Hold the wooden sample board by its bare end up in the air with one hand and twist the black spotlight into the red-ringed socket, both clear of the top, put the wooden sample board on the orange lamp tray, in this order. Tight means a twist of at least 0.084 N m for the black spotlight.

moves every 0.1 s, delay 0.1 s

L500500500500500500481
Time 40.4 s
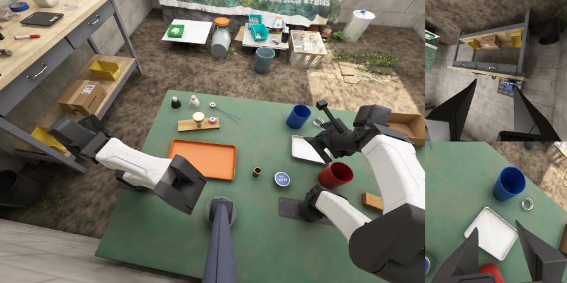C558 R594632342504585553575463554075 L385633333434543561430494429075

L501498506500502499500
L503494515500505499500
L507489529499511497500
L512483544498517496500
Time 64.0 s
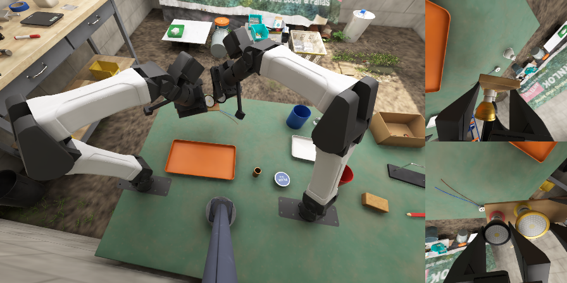C558 R505618371453578541416474452048 L477617363525577558482444581059

R498507504489505513500
R496504502489510512500
R497498501489513511500
R498493500489514511500
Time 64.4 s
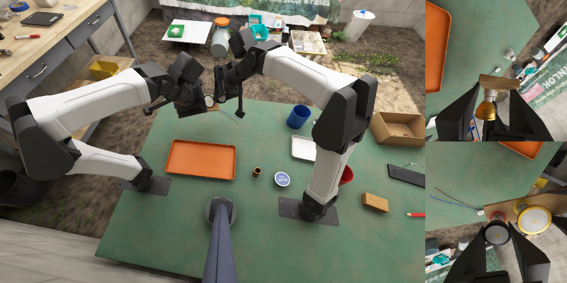C558 R506619373446576536417460461048 L477617363524578558483445581059

R498492500490514510500
R498492500490514510500
R498491500490514510500
R498491500490514510500
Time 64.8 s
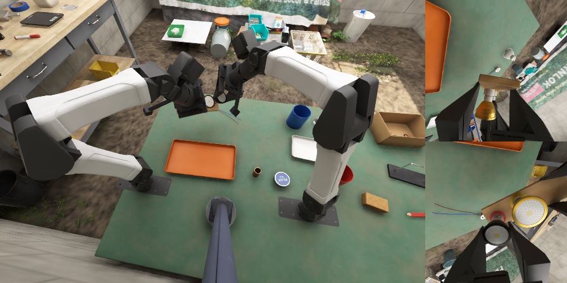C558 R506619373446576535416448483048 L477617363524578558483444581059

R498491500491514510500
R499491500491514510500
R499491500491514510500
R499491501491515510500
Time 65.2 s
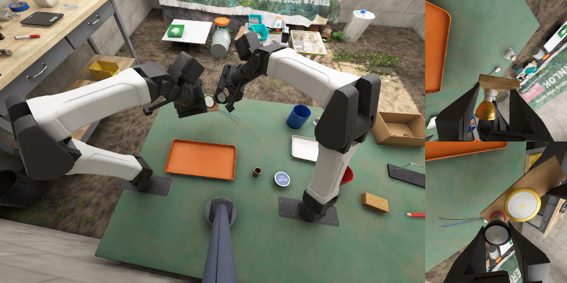C558 R505619372445576534420440506048 L477617363525578558483444581059

R499491501490515510500
R499491501490515511500
R499491502491515510500
R499490502491514510500
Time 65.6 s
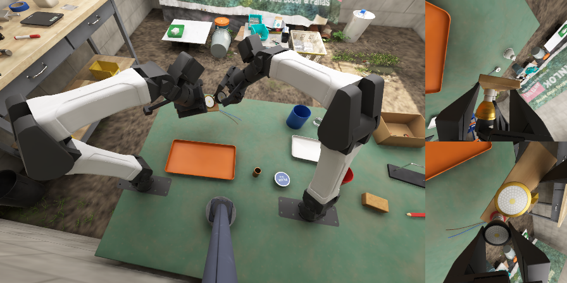C558 R505619372445576533429436529048 L477617363525578558484444581059

R499490502493512509500
R499490502495510508500
R499490502497508506500
R499490503496508506500
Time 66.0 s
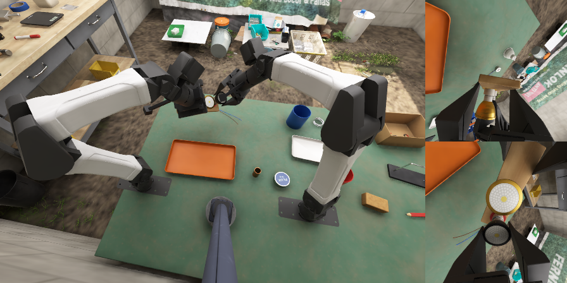C558 R505619372444576533438435544048 L477617363525578558485444582059

hold
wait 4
R498489504497508506510
R498489504497508506508
hold
